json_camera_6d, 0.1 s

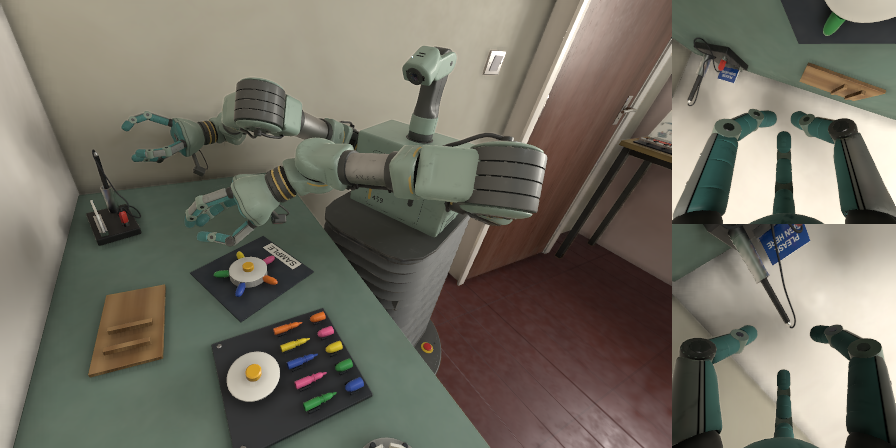R -459 -180 734, -74 35 -58, 41 -45 -79, 69, tips 0 -43 147, 36 21 147, -37 21 147. L -242 3 568, -90 43 10, 44 90 -1, 20, tips 0 18 146, 16 -9 146, -15 -9 147. Base. Camera 1324, 10 -82 -57
{"right": {"position": [-0.459, -0.180, 0.734], "rotation": [0.537, 0.823, -0.185, 0.414, -0.448, -0.793], "gripper": 0.069, "thumb": [0.000, -0.043, 0.147], "index": [0.036, 0.021, 0.147], "middle": [-0.037, 0.021, 0.147]}, "left": {"position": [-0.242, 0.003, 0.568], "rotation": [0.093, -0.039, 0.995, 0.435, 0.900, -0.005], "gripper": 0.020, "thumb": [0.000, 0.018, 0.146], "index": [0.016, -0.009, 0.146], "middle": [-0.015, -0.009, 0.147]}, "base": [0.000, 0.000, 0.000]}

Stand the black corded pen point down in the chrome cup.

{"right": {"position": [-0.444, -0.205, 0.731], "rotation": [0.539, 0.822, -0.183, 0.416, -0.448, -0.791], "gripper": 0.070, "thumb": [0.000, -0.043, 0.146], "index": [0.037, 0.021, 0.146], "middle": [-0.038, 0.021, 0.147]}, "left": {"position": [-0.242, 0.002, 0.568], "rotation": [0.093, -0.039, 0.995, 0.435, 0.900, -0.005], "gripper": 0.021, "thumb": [0.000, 0.018, 0.146], "index": [0.016, -0.009, 0.146], "middle": [-0.016, -0.008, 0.147]}, "base": [0.000, 0.000, 0.000]}
